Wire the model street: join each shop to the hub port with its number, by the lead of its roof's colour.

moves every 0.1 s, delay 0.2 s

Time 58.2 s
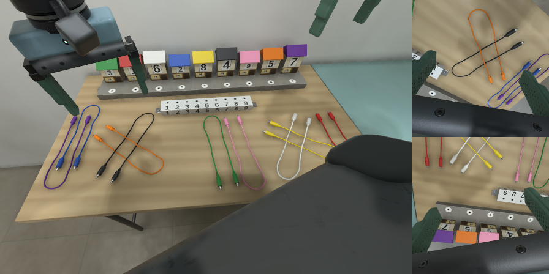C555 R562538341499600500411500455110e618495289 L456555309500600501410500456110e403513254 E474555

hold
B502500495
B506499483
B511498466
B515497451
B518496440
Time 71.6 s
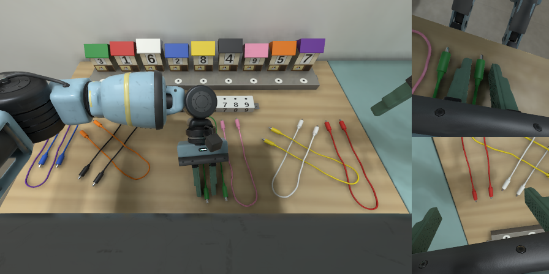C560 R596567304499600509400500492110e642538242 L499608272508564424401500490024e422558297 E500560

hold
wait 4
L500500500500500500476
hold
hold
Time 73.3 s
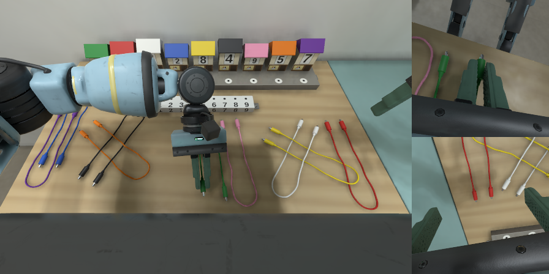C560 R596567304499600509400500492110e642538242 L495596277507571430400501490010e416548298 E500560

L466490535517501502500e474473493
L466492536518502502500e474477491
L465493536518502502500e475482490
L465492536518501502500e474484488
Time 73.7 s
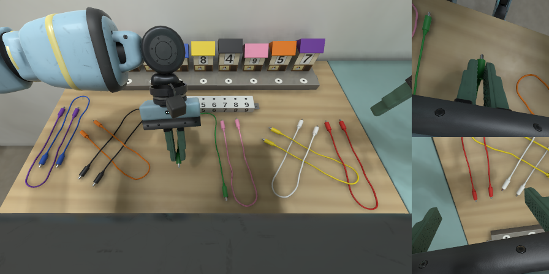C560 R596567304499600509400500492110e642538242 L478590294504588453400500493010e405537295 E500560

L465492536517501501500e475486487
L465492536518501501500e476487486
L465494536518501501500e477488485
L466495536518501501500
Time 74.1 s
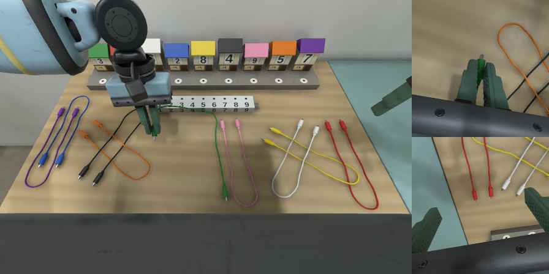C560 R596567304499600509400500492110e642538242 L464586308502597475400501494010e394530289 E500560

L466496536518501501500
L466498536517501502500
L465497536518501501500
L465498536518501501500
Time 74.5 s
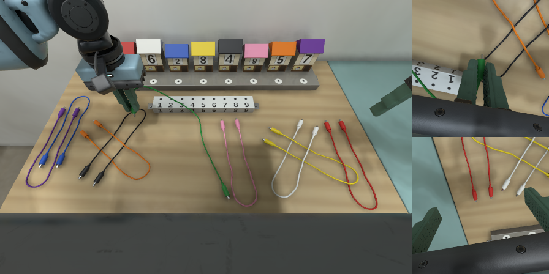C560 R596567304499600509400500492110e642538242 L449585324500600501400500495010e384529282 E500560

L466497536518501501500
L466498536518501501500e483501483
L466497536518501500500
L466496536518501500500
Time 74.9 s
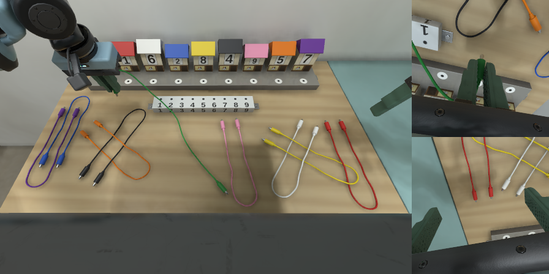C560 R596568304499600509400500492110e642538242 L434584340499596528400500497010e376530275 E500560

L466498536518501501500
L466499536518501501500
L468508533517501500500
L472518530515501500500
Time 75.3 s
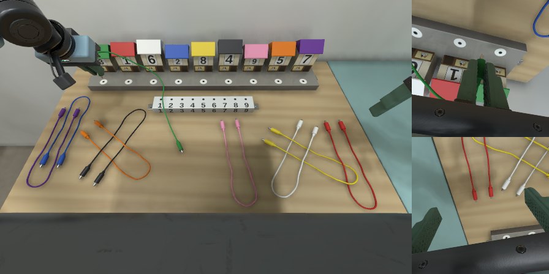C560 R596568304499600509400500492110e642538242 L419583356499585552400500499010e370534268 E500560

L483527520509501500500
L495529509e502509503
L501519502
hold
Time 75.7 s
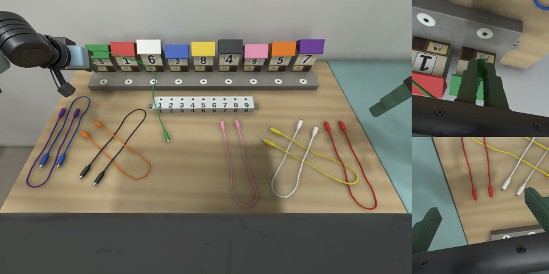C560 R596568304499600509400500492110e642538241 L411593365500577564400500500010e369539267 E500560

hold
hold
L500503500
L500506500
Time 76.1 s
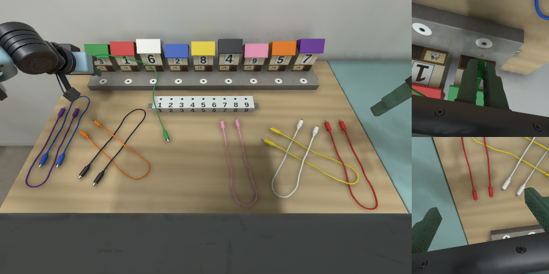C560 R596567304499600509400500492110e642538242 L411594365500577564400500500010e369539267 E500560

L500508500501500500500
L500509500
L500509500
L500508500
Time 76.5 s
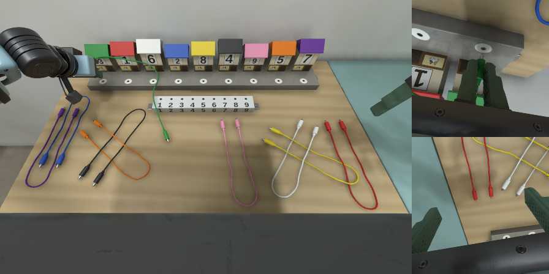C560 R596567304499600509400500492110e642538242 L411597365500577564400500500010e369541267 E500560

L500507500
L500507500
hold
L500506500
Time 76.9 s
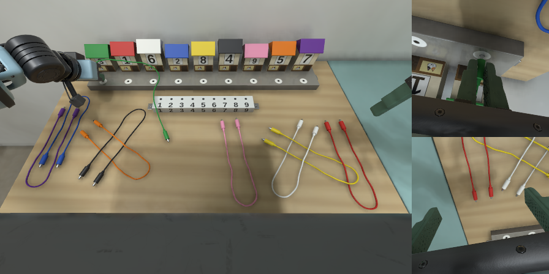C560 R596567304499600509400500492110e642538242 L411600365500576565400500500010e369542267 E500560

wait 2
L500509500
L500514500
L500517500
L500520499
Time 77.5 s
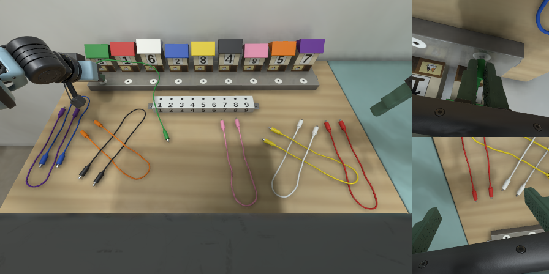C560 R596567304499600509400500492110e642538242 L411600365500576565400500500010e369542267 E500560

L500519499
L500516499
L500512499
L500508499
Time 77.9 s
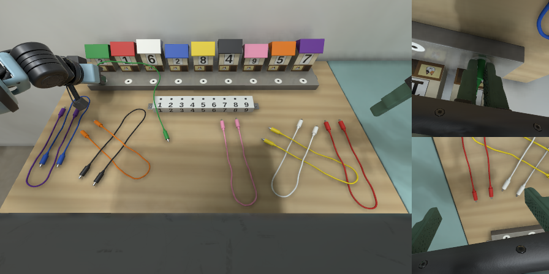C560 R596567304499600509400500492110e642538242 L411601366500574567400500500010e369543267 E500560

L500504499
L500501500497500500500
L500500500
hold
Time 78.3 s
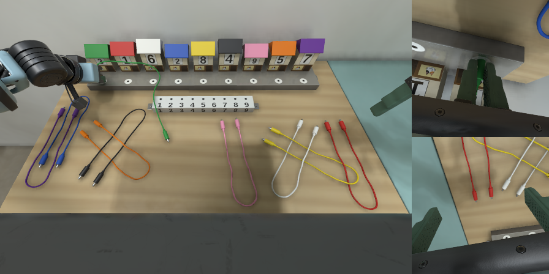C560 R596567304499600509400500492110e642538242 L411601365500576565400500500010e369543267 E500560

hold
L500500499499500500510
hold
L500500500500500500500
L500500500
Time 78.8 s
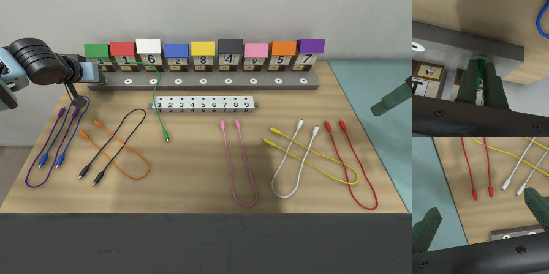C560 R596567304499600509400500492110e642538242 L411601365500577564400500500020e369543267 E500560

hold
hold
L500491489
L500480478e488489484
L500468474e486485480
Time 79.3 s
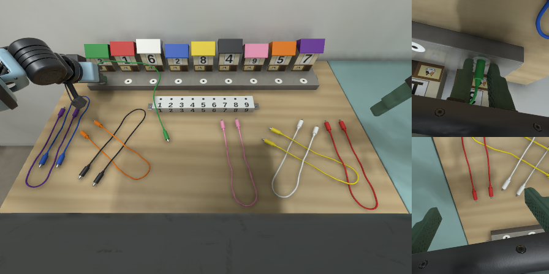C560 R596567304499600509400500492110e642538242 L411601364500577564400500500020e368542266 E500560

L501461474499500500500e488486481
L504459477496499500500e493485488
L508463481492498500500e499484498
L514478487488497500500
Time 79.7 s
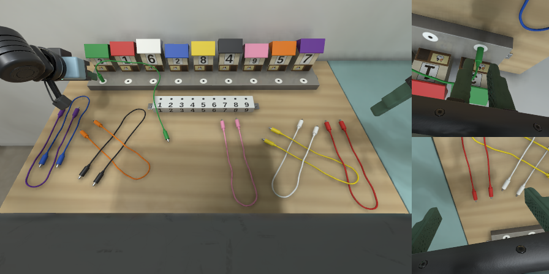C560 R596567304499600509400500492110e642538242 L411587353500577563400500500020e363536258 E500560

L518494491484496499500
L520501494483496499500
L520502494483496499500
L520503493483496499500
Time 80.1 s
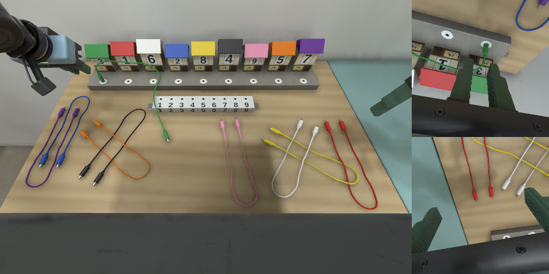C560 R596567304499600509400500492110e642538242 L418579347498588547400501495020e368531266 E500560

L520503493483496499500
L520503493483496498500e522493523
L520502494483496498500
L520502494483496498500
